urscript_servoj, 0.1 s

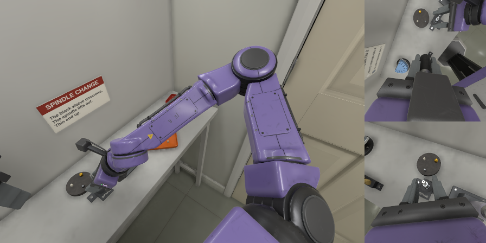R joints -58 139 -125 129 55 40 44, 464 -23 52, 45 48 -75, 73 -68 0, 36. L joints 150 36 62 113 104 92 161, 407 88 228, 15 -9 -98, -82 -57 -7, 27. Torso joints 612. Base. Camera 112 -55 532, 54 -48 -69, -67 -75 0
servoj([-1.0063, 2.4210, -2.1784, 2.2515, 0.9665, 0.7049, 0.7761]) # right
rq_move(158) # right
servoj([2.6248, 0.6305, 1.0809, 1.9794, 1.8176, 1.6087, 2.8120]) # left
rq_move(182) # left
set_torso([0.612])
set_base([0.000, 0.000, 0.0000])

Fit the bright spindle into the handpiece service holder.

servoj([-1.0012, 2.4274, -2.1787, 2.2459, 0.9878, 0.7079, 0.7618]) # right
rq_move(255) # right
rq_move(254) # left
set_base([0.000, 0.000, -0.0001])
